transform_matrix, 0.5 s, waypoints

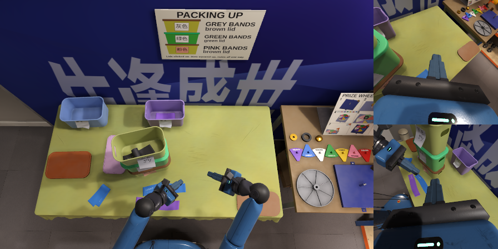R 540 -229 1176, 40 72 -56, 91 -37 17, 0. L 518 -91 1079, 53 -58 -61, -72 -69 3, 0. Base. Camera 332 -127 2247, 38 1 -93, 2 -100 0
right matrix: 0.082 0.913 0.400 0.540 0.583 -0.369 0.723 -0.229 0.808 0.174 -0.563 1.176; gripper: 0.000
left matrix: 0.440 -0.723 0.533 0.518 -0.429 -0.690 -0.583 -0.091 0.789 0.028 -0.614 1.079; gripper: 0.000
base: 0.000 0.000 0.000

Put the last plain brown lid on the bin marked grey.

right matrix: 0.314 0.727 0.611 0.509 0.465 -0.678 0.569 -0.414 0.828 0.106 -0.551 1.130
left matrix: 0.269 -0.883 0.385 0.489 -0.473 -0.469 -0.746 -0.288 0.839 0.019 -0.544 1.071
